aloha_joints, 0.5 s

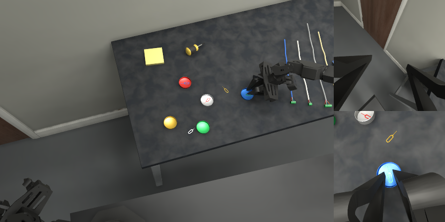R joints 34 35 88 31 40 114, 474 -115 826, 10 46 -88, 98 -20 1, 15. L joints -69 -48 141 35 51 138, 228 661 1057, 63 41 -66, 61 -78 10, 66. Camera 56 298 1804, 38 -8 -92, -22 -98 -1
[-1.212, -0.844, 2.455, 0.608, 0.890, 2.407, 1.00, 0.586, 0.615, 1.539, 0.539, 0.693, 1.992, 0.23]

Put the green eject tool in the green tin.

[-1.212, -0.844, 2.455, 0.608, 0.890, 2.407, 1.00, 0.572, 0.622, 1.577, 0.616, 0.656, 1.913, 0.23]
